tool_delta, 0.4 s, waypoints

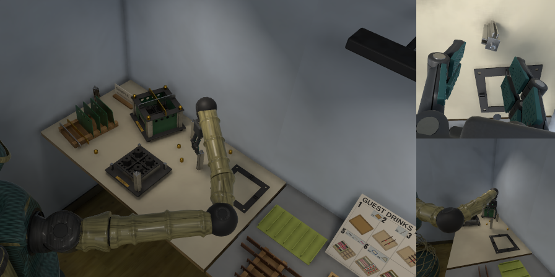R 83 1375 1275, 1 100 0, 88 -1 47, 60. Base. Camera 2332, 6 72 69, 100 -8 0

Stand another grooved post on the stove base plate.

R500503575501500500500 B500500500
